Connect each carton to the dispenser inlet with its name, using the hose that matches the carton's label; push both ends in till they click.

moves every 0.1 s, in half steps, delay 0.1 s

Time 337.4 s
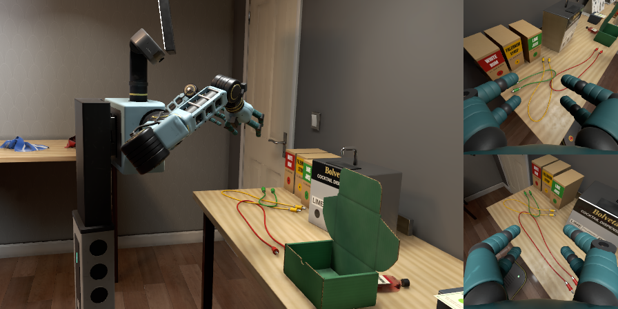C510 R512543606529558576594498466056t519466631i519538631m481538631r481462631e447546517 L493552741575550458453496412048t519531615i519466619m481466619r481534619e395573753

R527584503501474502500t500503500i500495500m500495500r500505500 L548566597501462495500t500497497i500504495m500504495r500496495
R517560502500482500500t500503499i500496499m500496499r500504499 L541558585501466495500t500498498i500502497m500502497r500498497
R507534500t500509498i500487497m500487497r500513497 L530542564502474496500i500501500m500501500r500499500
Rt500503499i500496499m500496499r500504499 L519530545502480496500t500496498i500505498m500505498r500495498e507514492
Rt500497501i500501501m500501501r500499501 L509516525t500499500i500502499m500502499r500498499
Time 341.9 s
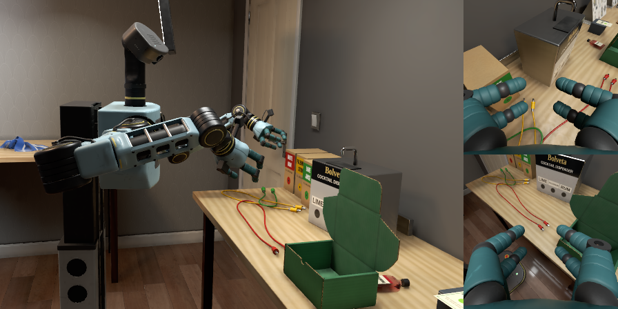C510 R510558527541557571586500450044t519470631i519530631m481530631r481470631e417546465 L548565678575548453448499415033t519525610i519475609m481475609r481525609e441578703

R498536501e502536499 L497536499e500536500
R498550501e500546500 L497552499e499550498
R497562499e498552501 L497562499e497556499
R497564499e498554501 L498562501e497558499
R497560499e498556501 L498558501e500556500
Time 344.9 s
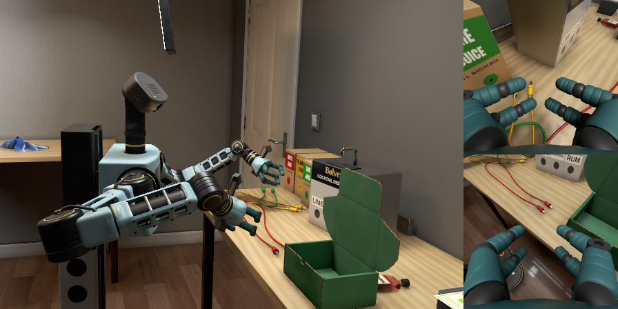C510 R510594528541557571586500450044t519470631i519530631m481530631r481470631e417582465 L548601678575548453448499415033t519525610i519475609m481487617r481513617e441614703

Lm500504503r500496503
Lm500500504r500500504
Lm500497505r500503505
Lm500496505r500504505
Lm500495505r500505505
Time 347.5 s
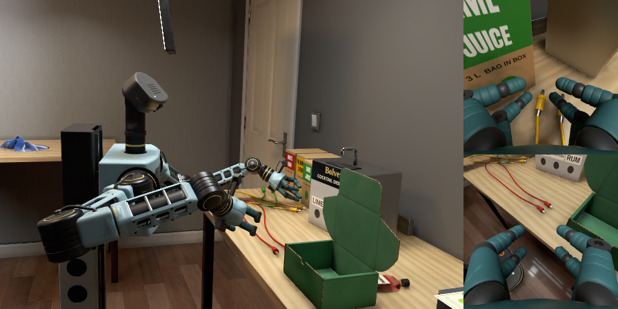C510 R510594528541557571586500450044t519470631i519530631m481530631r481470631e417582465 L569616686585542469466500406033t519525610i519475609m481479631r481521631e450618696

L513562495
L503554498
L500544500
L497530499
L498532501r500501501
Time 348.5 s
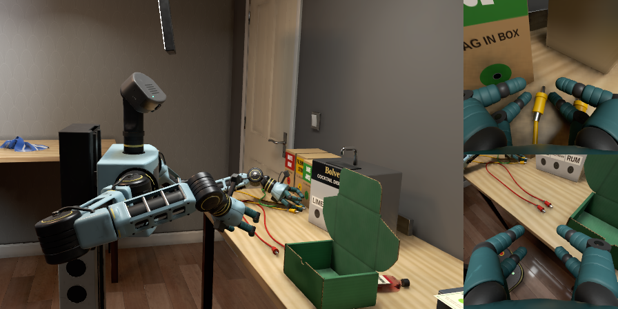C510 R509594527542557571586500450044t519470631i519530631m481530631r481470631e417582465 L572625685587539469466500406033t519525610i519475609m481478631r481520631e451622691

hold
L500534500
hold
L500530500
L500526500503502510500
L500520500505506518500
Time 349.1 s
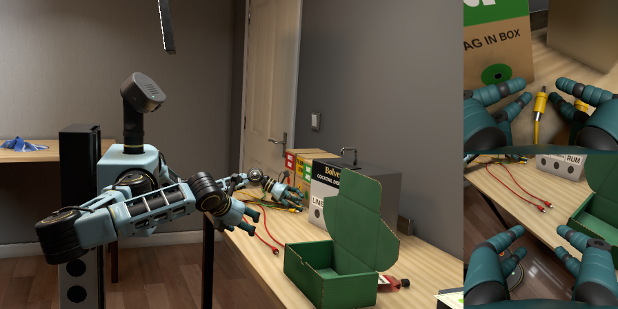C510 R509594527541557571586500450044t519470631i519530631m481530631r481470631e417582465 L572625685587539469466500406033t519525610i519475609m481479631r481520631e451622691

L500516500508510526500
L498514501511512531500m500500499r500501500
L497518499511512528500
L496520500508510523500
Lm500502500r500503500
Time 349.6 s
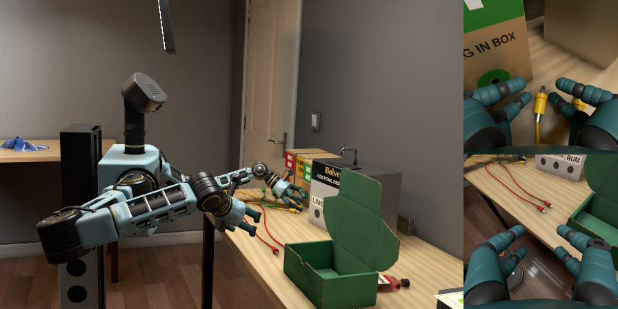C510 R509594527541557571586500450044t519470631i519530631m481530631r481470631e417582465 L572625684579552467461500408033t519525610i519475609m481478631r481520631e456617693

Lm500504500r500505501
Lm500506500r500506501
hold
L495520503
L495518503
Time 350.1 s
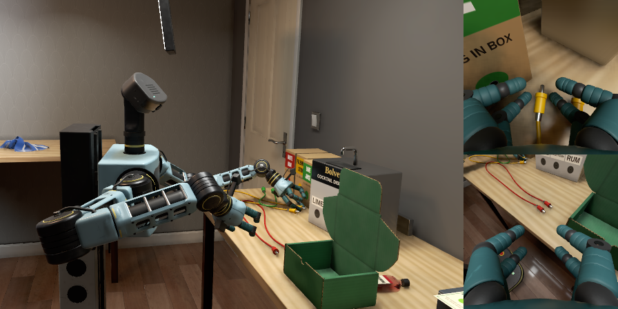C510 R509594527541557571586500450044t519470631i519530631m481530631r481470631e417582465 L572625684576556466459501409033t519525610i519475609m481478631r481521630e458615693

L491506505498498501500
L488494507497496499500
L486494508495496496500
L486494508497496495500m500498500r500498501
L489498504497498495500r500496500
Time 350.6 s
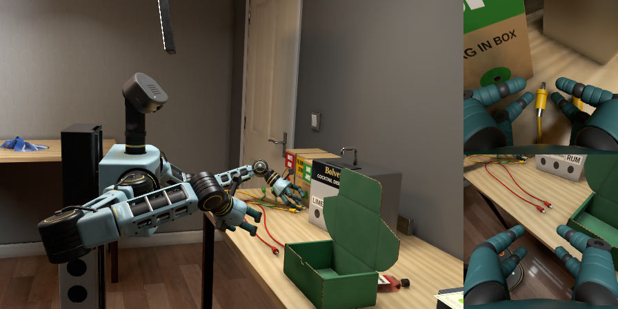C510 R510594528541557571586500450044t519470631i519530631m481530631r481470631e417582465 L571625686577554467460500408033t519525610i519475609m481482631r481524631e456616694

L494504501m500497500r500497500
hold
L498504501
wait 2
L499500498r500500499
hold
L501498497m500501500
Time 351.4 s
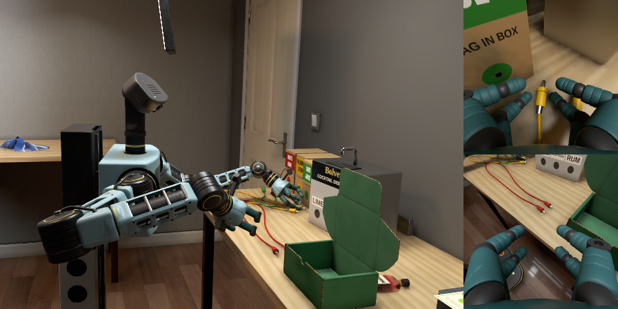C510 R510594528541557571586500450044t519470631i519530631m481530631r481470631e417582465 L570625686578553467461500408033t519525610i519475609m481479631r481521631e454617694

hold
hold
Lr500500501
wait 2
Lm500507500r500490500
Lr500489500
Lr500490500
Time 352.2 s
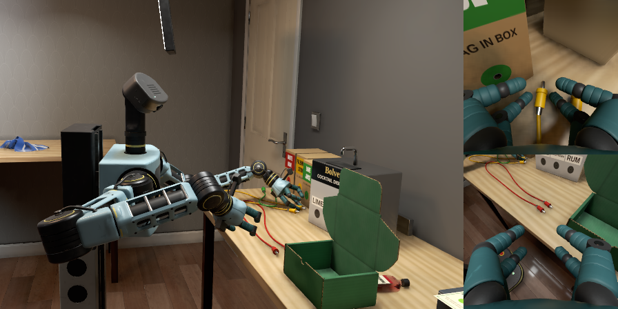C510 R510594528541557571586500450044t519470631i519530631m481530631r481470631e417582465 L570625685578553467461500408033t519525610i519475609m481480631r481521631e454617694

Lr500493500
Lm500505499r500491498
Lm500507499r500488497
L498500501m500510498r500486495
Lm500512496r500485494
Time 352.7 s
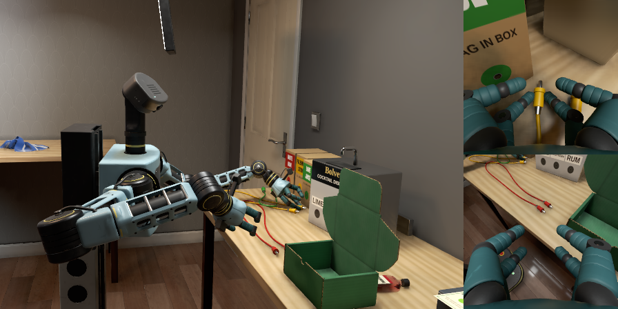C510 R510594528541557571586500450044t519470631i519530631m481530631r481470631e417582465 L570625685578553467461500408033t519525610i519475609m481483632r481511632e454617694

Lm500515494r500485493
Lm500517493r500487493
hold
hold
hold
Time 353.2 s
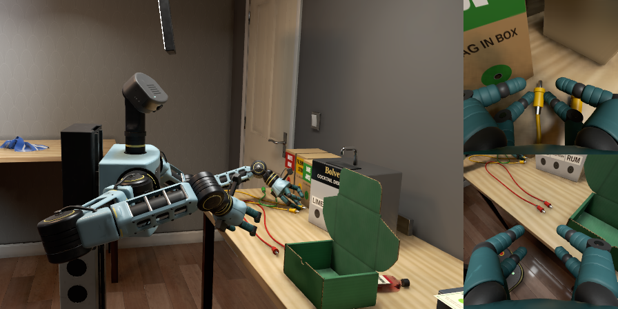C510 R510594528541557571586500450044t519470631i519530631m481530631r481470631e417582465 L570625685578553467461500408033t519525610i519475609m481484632r481511632e454617694

hold
L496492500
L494484501
L490466503
L487450505
L483434507
L479424512500498500500e502480512
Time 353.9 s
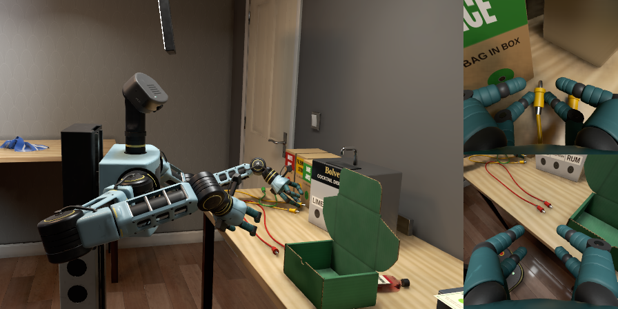C510 R510594528541557571586500450044t519470631i519530631m481530631r481470631e417582465 L569621686578553467461500408033t519525610i519475609m481485632r481511632e454615695

L478426517497492502500
L475436526495486503500
L473454538490478503500
L473472550489470504500
L472486560486462503500
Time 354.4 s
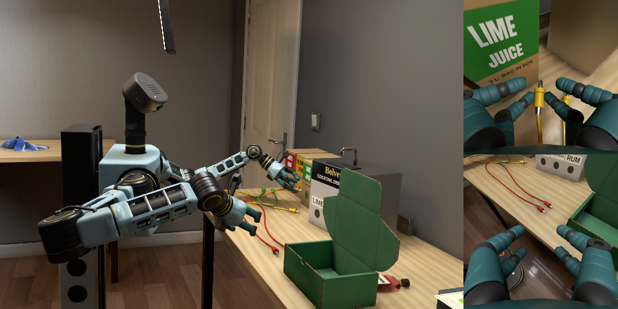C510 R510594528541557571586500450044t519470631i519530631m481530631r481470631e417582465 L565607690580553471467497405033t519525610i519475609m481485632r481511632e453611699

L472496564483458503500
L472502567483456503500
L471502570482454501500
L470502568482454501500e469508506
L468504569483454498500e472510504
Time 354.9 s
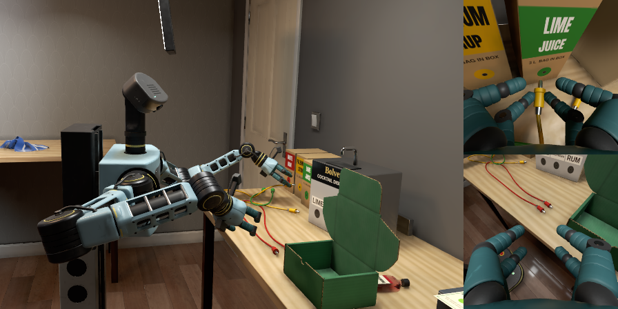C510 R510594528541557571586500450044t519470631i519530631m481530631r481470631e417582465 L560606704584553489496485401033t519525610i519475609m481485632r481512632e446611702

L472506567483456498500
L473508566485458497500
L484516560486462496500
L495524551489468497500
L507532540492478498500
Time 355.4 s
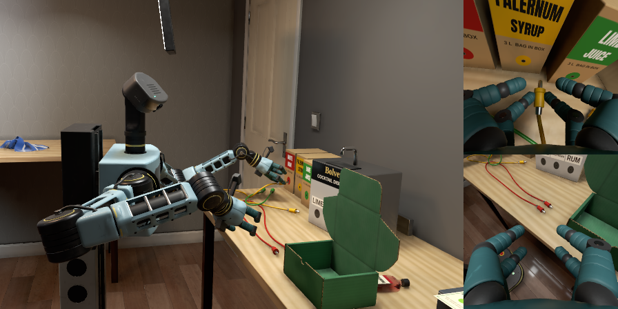C510 R510594528541557571586500450044t519470631i519530631m481530631r481470631e417582465 L555608718585551509526473407033t519525610i519475609m481485632r481512632e440614703

L514534529496486500500
L517530518498492501500
L515522510
L509512504
hold
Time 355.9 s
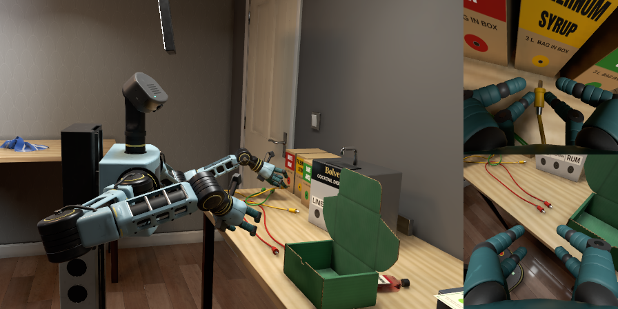C510 R510594528541557571586500450044t519470631i519530631m481530631r481470631e417582465 L558614724584552516535469412033t519525610i519475609m481485632r481512632e442615701

hold
hold
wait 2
L505498504498502501500
L514498508499504503500
L529500514497506506500
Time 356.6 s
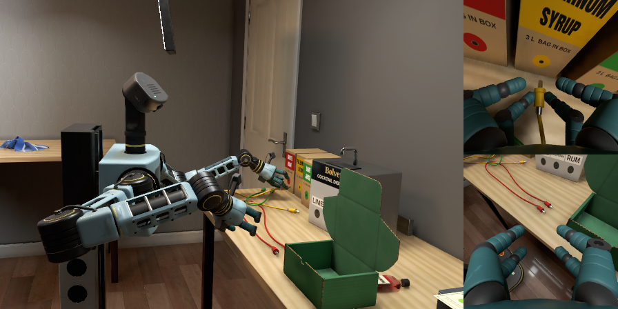C510 R510594528541557571586500450044t519470631i519530631m481530631r481470631e417582465 L559615725584552516535469412033t519525610i519475609m481485632r481512632e443615701

L538500518496508509500
L538498518496508509500
L530498513497508506500
L517496506
hold
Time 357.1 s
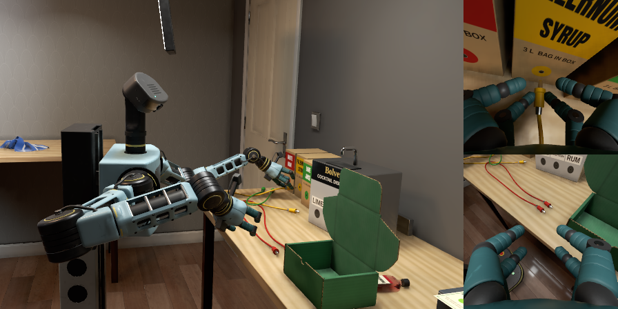C510 R510594528541557571586500450044t519470631i519530631m481530631r481470631e417582465 L566616728582557510533469411033t519525610i519475609m481485632r481512632e452610700

L500498500
hold
hold
hold
L505498501
L511498503
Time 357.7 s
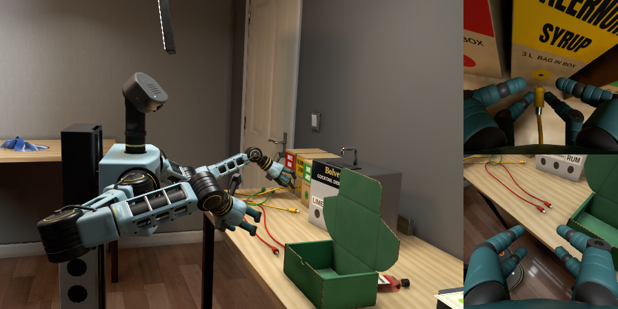C510 R510594528541557571586500450044t519470631i519530631m481530631r481470631e417582465 L567615728582557509532469410033t519525610i519475609m481485632r481512632e453609699

L514498504
L512496505
L509498504
L509498504
hold
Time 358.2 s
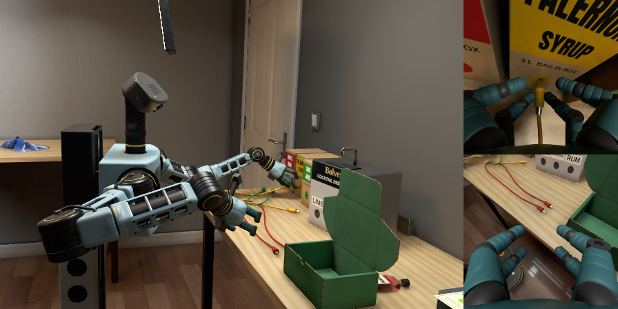C510 R510594528541557571586500450044t519470631i519530631m481530631r481470631e417582465 L569615729582557509532469410033t519525610i519475609m481485632r481512632e456608698

L503498501
hold
hold
hold
L502498499509498495500
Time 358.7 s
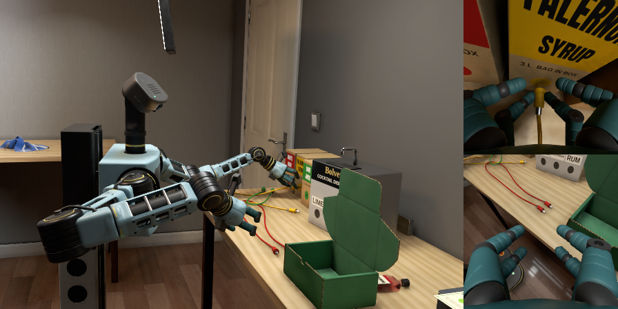C510 R510594528541557571586500450044t519470631i519530631m481530631r481470631e417582465 L570615729582557509532469410033t519525610i519475609m481485632r481512632e457607698

L504498500516496488500
L506498499523496484500
L508498498524498482500
L512500500519498485500m500502499r500496499
R500500500 L514500504m500503499r500495499e506512490
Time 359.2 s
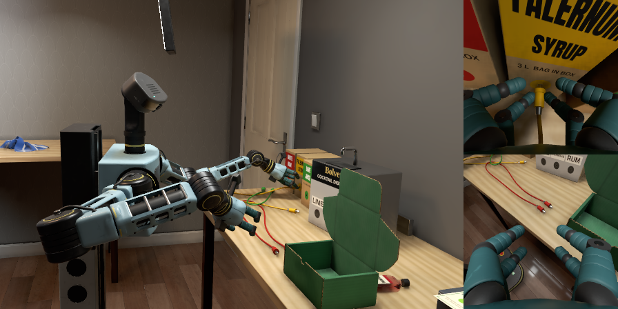C510 R509594528541557571586500450044t519470631i519530631m481530631r481470631e417582465 L571615729586549517531477408033t519525610i519475609m481485631r481512631e454610698

L509498504504500495500m500505498r500493498
Lm500508498r500491498
Lm500510497r500489497
Lm500512497r500488497
hold
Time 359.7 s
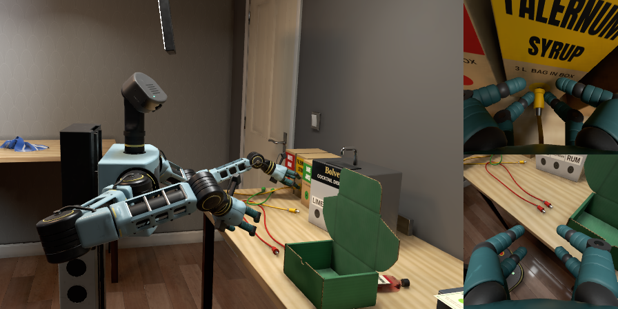C510 R509594527541557571586500450044t519470631i519530631m481530631r481470631e417582465 L572615729587546518531479407033t519525610i519475609m481484631r481511632e455612697

hold
L513500506
L518500508
L521500509
Lm500504499r500497498
Lm500505497r500496496
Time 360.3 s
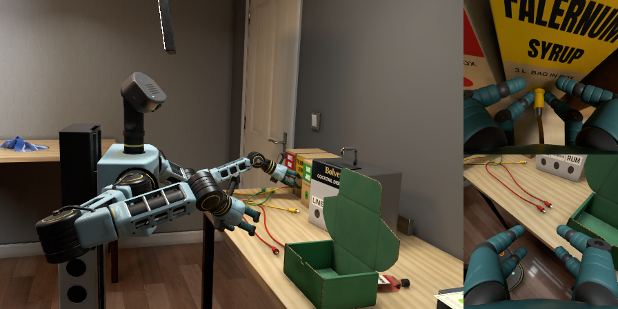C510 R509594527541557571586500450044t519470631i519530631m481530631r481470631e417582465 L573614729587547518531479407033t519525610i519475609m481484632r481511632e456611697

L510502506m500508496r500495496
Lm500509496r500492496
Lm500511497r500490497
Lm500511499
Lm500509501r500489498
Lm500508501r500489499
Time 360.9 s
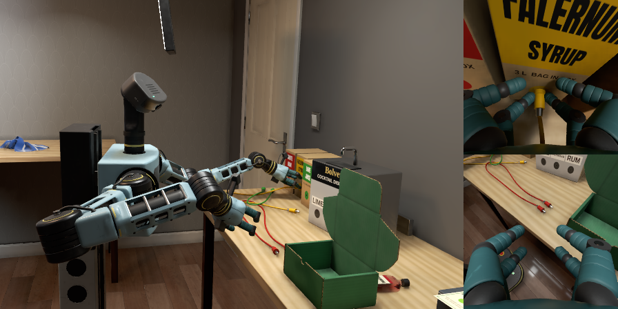C510 R509594527541557571586500450044t519470631i519530631m481530631r481470631e417582465 L573615730587547518531479407033t519525610i519475609m481485631r481512631e457611697

Lm500508501r500489499
Lm500511499r500488497
Lm500514497r500487496
Lm500517494r500487494
Lm500516493r500489494
Lr500491495
L513502502m500514494
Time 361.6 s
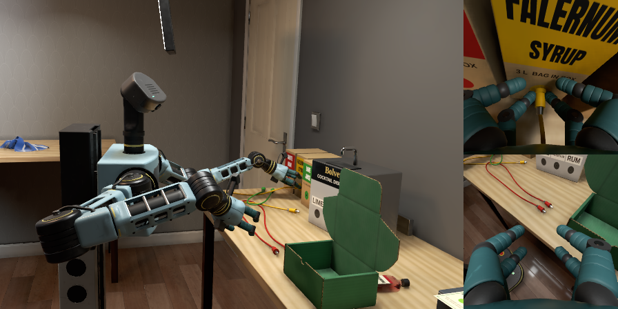C510 R509594527541557571586500450044t519470631i519530631m481530631r481470631e417582465 L573615730586547518531479407033t519525610i519475609m481486633r481513633e456611697

Lm500515493r500488494
Lr500486493
Lm500516493r500483493
Lm500518492r500483493
L512500500498500497500r500484494
L516502504490500494500r500485495
L521502509478500490500
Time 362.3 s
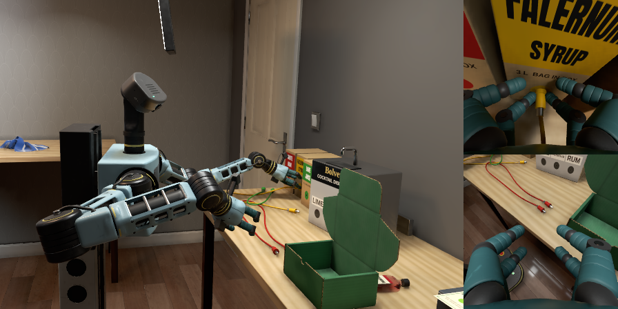C510 R509594528541557571586500450044t519470631i519530631m481530631r481470631e417582465 L573615730586547518531479407033t519525610i519475609m481487631r481513631e457611697

L522504510470500487500r500486496
L523504512466500485500m500517493r500487497
L521504513466498485500m500516494r500488498
L524504514465498483500
L524504514465496483500m500515495r500488498
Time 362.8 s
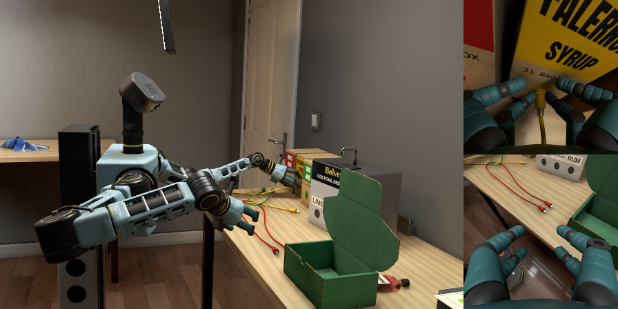C510 R508593527542557571586499450044t519470631i519530631m481530631r481470631e417582465 L573615731589544507528458414033t519525610i519475609m481486631r481513631e458610696

L525504516465496483500m500515496
L527506515465494483500m500514496r500488497
L527506515466494485500m500514496r500487497
L529506514474494487500r500487496
Lr500486495
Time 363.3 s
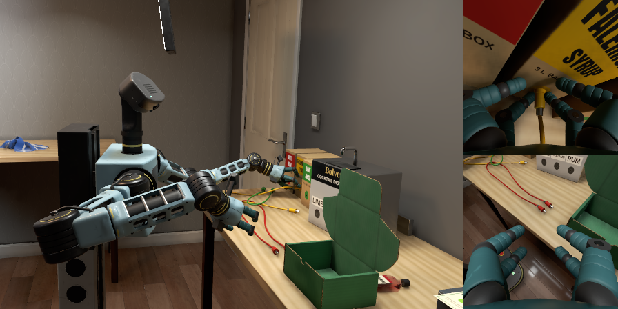C510 R508593527542557571586499450044t519470631i519530631m481530631r481470631e417582464 L573616732592538497524437426033t519525610i519475609m481485632r481512632e459610695

Lm500514496
Lr500486494
Lr500485493
Lm500514497
L520502507
L501500502m500505500r500499500
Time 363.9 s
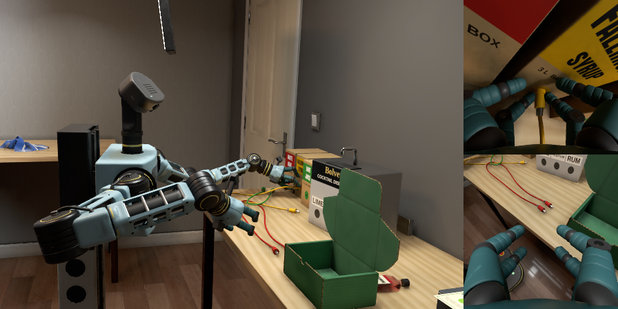C510 R508593527542557571586499450044t519470631i519530631m481530631r481470631e417582464 L573616732593537496524434429033t519525610i519475609m481485631r481512631e459610695

L492498498m500508499r500498500
L492498498m500511498r500497500
Lm500514497r500494499
L497496495m500515495r500491498
Lm500517493r500488496
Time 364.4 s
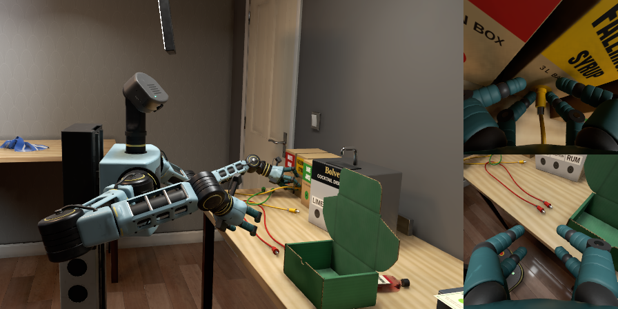C510 R510594528541557571586500450044t519470631i519530631m481530631r481470631e417582465 L572616732593536498524433430033t519525610i519475609m481487633r481514633e456613696

Lr500486494
Lm500506496r500498497
Lm500500497r500503498
Lm500495498r500508499
Lm500492499r500512500
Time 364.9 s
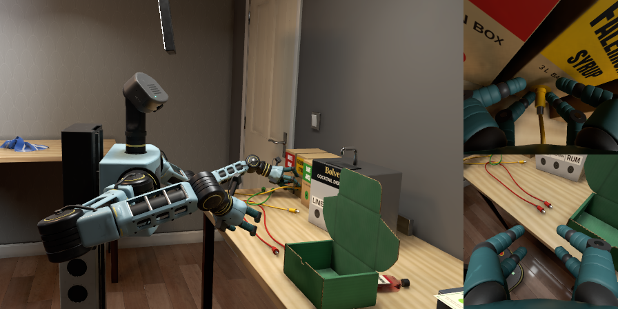C510 R510594528541557571586500450044t519470631i519530631m481530631r481470631e417582465 L572616732594535498524433430033t519525610i519475609m481484632r481515631e455613696

Lm500490500r500507501
Lm500494501r500501501
Lm500499501
Lm500503500r500498500
Lr500499499
hold
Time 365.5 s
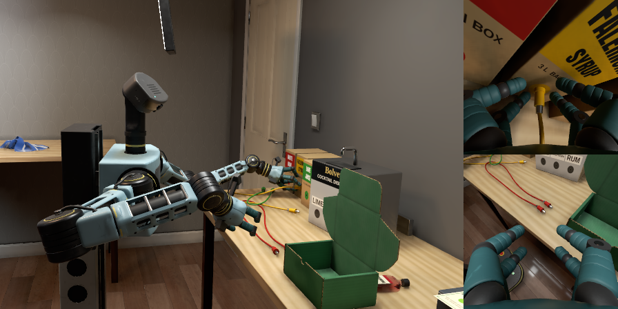C510 R510594528541557571586500450044t519470631i519530631m481530631r481470631e417582465 L572616732594535498523433430033t519525610i519475609m481478632r481521632e455613696

hold
L497498499505500501500
L497498499511500503500
L499496498519500505500e502500499
L500494496526500508500
L501494495534502511500
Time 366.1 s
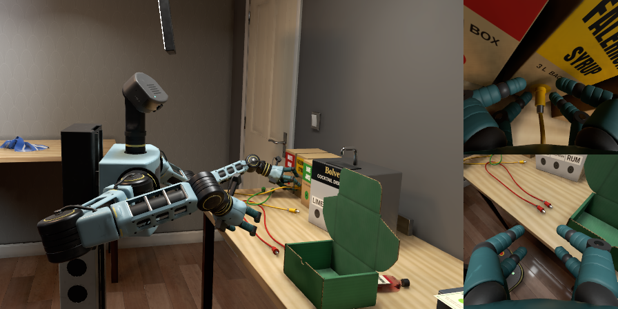C510 R510594528541557571586500450044t519470631i519530631m481530631r481470631e417582465 L572615731593537500525438425033t519525610i519475609m481479632r481521631e455613696

L500494493537502513500
L500496493540502514500
L500496493537500513500
L500496496528500509500
L500496496520500507500
